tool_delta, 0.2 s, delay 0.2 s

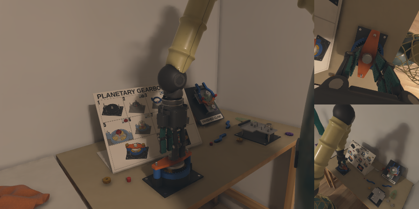R 39 326 650, -1 100 1, 60 1 -80, 46. Base. Camera 431, -1 26 97, 100 3 0

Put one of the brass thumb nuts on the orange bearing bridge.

R448466464500501490494 B500500500
